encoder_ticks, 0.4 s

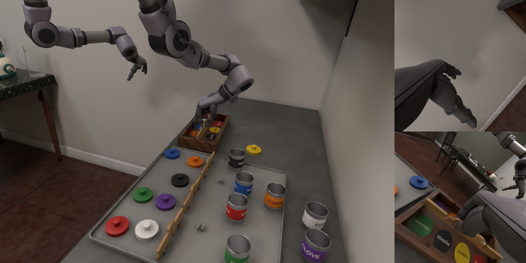R joints 24 1 50 35 -96 -126, 415 -190 66, -1 7 -100, -53 85 6, 0, tips 15 41 124, 21 56 125, 5 55 125, -12 43 56, -28 40 51. L joints -5 12 95 152 55 -158, 454 349 131, 1 45 -89, -96 -25 -14, 96, tips 15 12 123, 26 -105 124, 5 -106 125, -16 -106 122, -40 -102 103. Torso joints 702. Base. Camera -246 -786 503, 64 61 -47, 71 -70 5
2321,2058,2617,2445,951,613,0,15,41,124,21,56,125,5,55,125,-12,43,56,-28,40,51,1990,2183,3131,3775,2674,250,96,15,12,123,26,-105,124,5,-106,125,-16,-106,122,-40,-102,103,702,0,0,2048

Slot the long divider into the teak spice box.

2339,2057,2562,2443,982,591,0,22,78,103,19,35,115,5,36,114,-12,43,56,-28,40,51,1990,2183,3131,3775,2674,250,96,15,12,123,26,-105,124,5,-106,125,-16,-106,122,-40,-102,103,702,0,0,2048
